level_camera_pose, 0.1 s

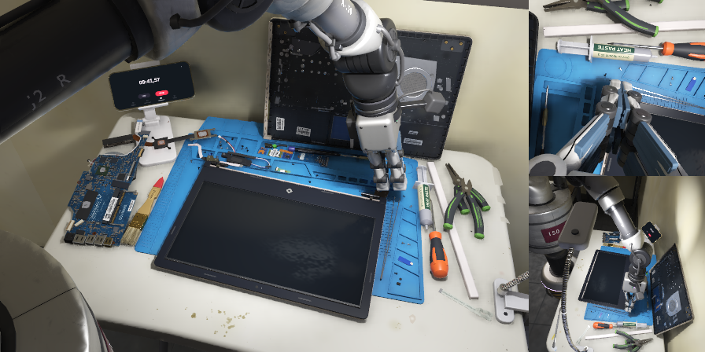R 212 627 570, 30 95 -9, -28 0 -96, 0. Camera 688, 0 74 68, 100 0 0
R553657393530595491472500404000

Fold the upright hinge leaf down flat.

R556657392533594490472500404000
